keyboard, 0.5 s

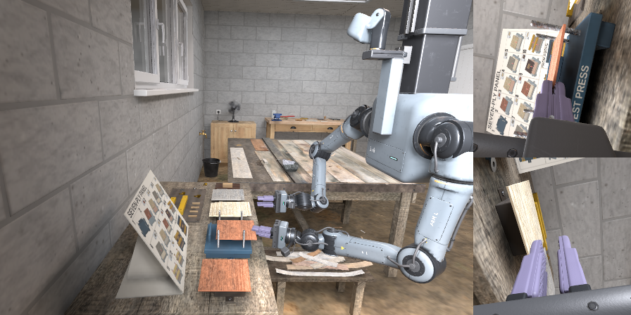R 122 510 1232, -100 0 -3, 0 -100 0, 18. L 86 533 997, -95 -1 31, 0 100 1, 2. Base. Camera 597, 1 24 97, 100 -3 0

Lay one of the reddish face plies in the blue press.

L> f23 x2
